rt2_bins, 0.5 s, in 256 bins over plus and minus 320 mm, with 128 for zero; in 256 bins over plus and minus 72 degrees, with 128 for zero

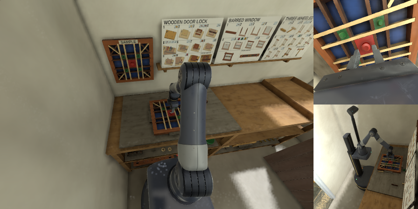R 547 -63 97, -1 -1 -100, -100 -1 1, 36. Base. Head -8 48. Camera 20 145 769, 66 -10 -74, -15 -99 0

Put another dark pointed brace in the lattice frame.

0 128 127 128 128 128 128 171 128 89 128 128 128
